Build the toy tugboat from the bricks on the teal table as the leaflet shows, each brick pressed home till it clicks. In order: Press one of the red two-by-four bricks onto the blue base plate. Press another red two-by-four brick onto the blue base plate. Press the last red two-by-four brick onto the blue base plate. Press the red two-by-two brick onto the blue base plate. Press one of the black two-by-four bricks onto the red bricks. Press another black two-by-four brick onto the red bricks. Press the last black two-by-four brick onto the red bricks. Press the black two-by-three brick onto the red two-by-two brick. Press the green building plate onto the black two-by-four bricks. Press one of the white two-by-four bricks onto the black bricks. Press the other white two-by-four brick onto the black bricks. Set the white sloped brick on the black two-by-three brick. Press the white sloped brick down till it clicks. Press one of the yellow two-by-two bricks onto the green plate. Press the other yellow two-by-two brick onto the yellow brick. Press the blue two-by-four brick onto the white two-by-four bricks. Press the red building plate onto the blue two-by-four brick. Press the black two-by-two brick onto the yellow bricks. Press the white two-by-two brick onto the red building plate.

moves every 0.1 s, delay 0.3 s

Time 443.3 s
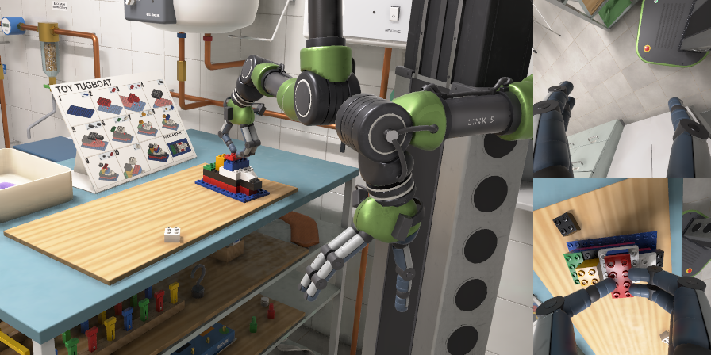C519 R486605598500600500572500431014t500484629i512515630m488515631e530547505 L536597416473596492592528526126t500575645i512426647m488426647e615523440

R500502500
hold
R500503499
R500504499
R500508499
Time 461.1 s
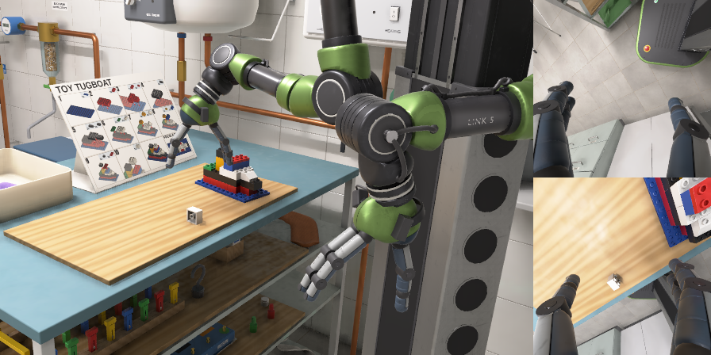C519 R465598563500600499593501537126t500427646i512573647m488573647e540546507 L536597416473596492592528526126t500575645i512426647m488426647e615523440

Ri500488500m500489500
Rt500510499i500489499m500490499
Rt500510499i500489499m500489499
Rt500511500i500489500m500489500
Rt500501500i500499500m500499500
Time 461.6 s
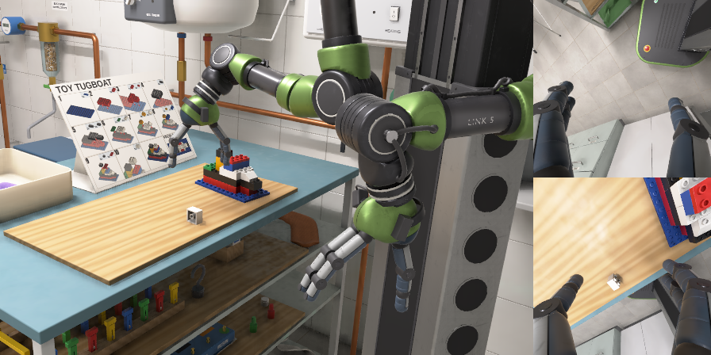C519 R465598563500600499593501537106t500438646i512560647m488561647e540546507 L536597416473596492592528526126t500575645i512426647m488426647e615523440

Rt500506501i500495501m500495501
Rt500505500i500496500m500495500
Rt500504500m500495500
Rt500499500i500501500m500501500
Rt500506500i500495500m500495500
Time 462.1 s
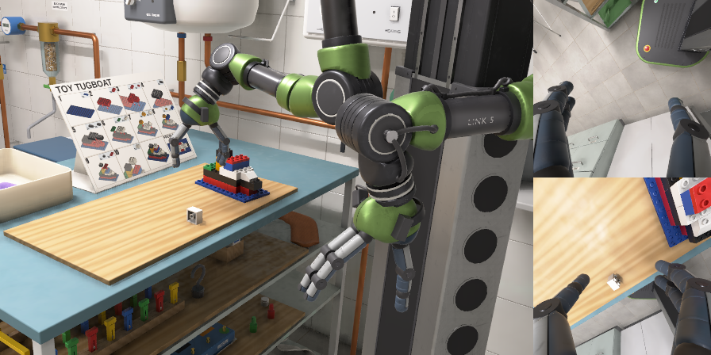C519 R465598563500600499593501537085t500448646i512550647m488551647e540546507 L536597416473596492592528526126t500575645i512426647m488426647e615523440

Rt500501500i500499500m500499500
Rt500507500i500494500m500494500
Rt500499500i500501500m500501500
hold
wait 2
R499500499500496500500t500501500i500499500m500499500
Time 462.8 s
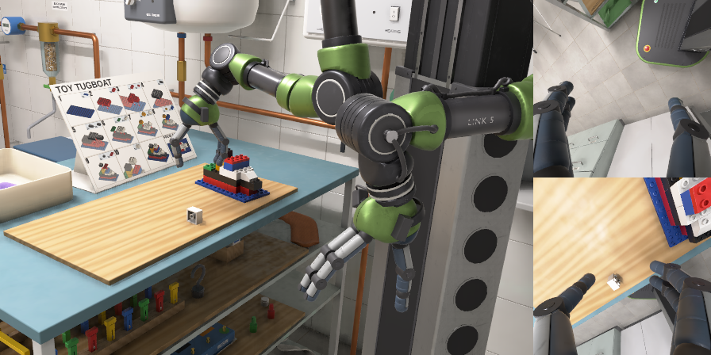C519 R465598563500600499593501537079t500452646i512547647m488547647e540546507 L536597416473596492592528526126t500575645i512426647m488426647e615523440

R499501498500490500500t500509500i500490500m500490500
R498502497501479501500t500511500i500488500m500489500
R497503496502469502500t500511500i500488500m500489500
R497505494504458505500t500512500i500488500m500488500
R496505492507451508500t500512500i500488500m500488500
R496506491512446511500t500502499i500498499m500499499
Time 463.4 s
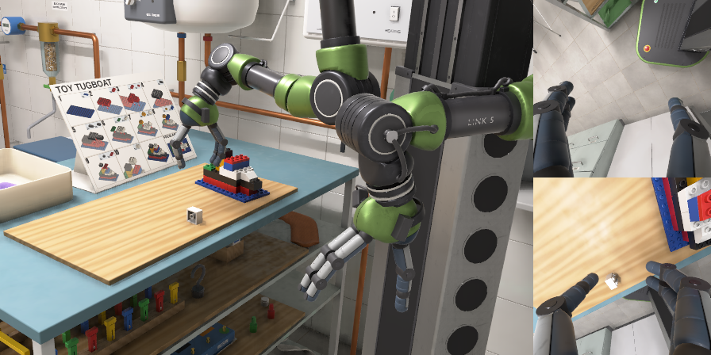C519 R465599563499600501584501554059t500461646i512537647m488538647e538546509 L536597416473596492592528526126t500575645i512426647m488426647e615523440

R496506491515445514500t500508498i500494499m500494499
R497506490518444514500t500502500i500499500m500499500
R497506490520444512500t500509498i500494499m500493499
R496506490522444509500t500502500i500498500m500498500
R495506490522444505500t500503500i500497500m500497500
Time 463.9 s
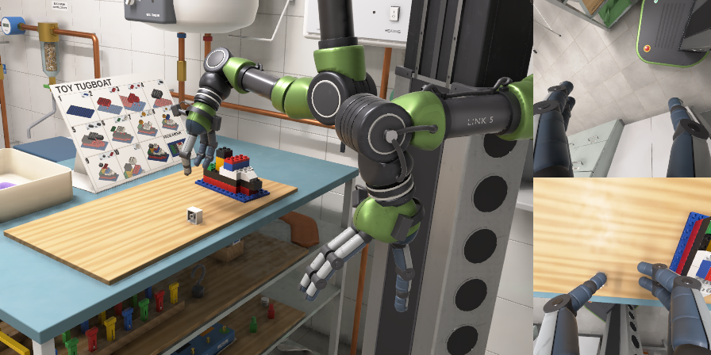C519 R463601560481597511527494596038t500473645i512527646m488528646e539547510 L536597416473596492592528526126t500575645i512426647m488426647e615523440

R494506490522444501500t500507498i500494499m500494499
R494506490522443497500t500501500i500499500m500499500
R494507490523443494500t500497501i500501501
R495506489523443492500m500502501
R496506489523444492500
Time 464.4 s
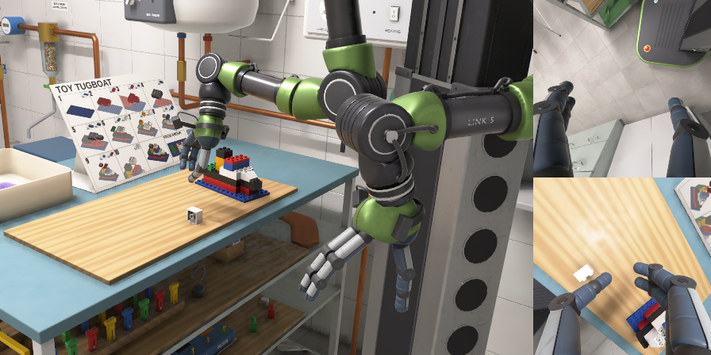C519 R460603556463591518453465581026t500479644i512522646m488523646e544546512 L536597416473596492592528526126t500575645i512426647m488426647e615523440

R497506488522444491500
R499506488521444490500
R500506487520444488500
R504506486519444486500
R508506486517444484500
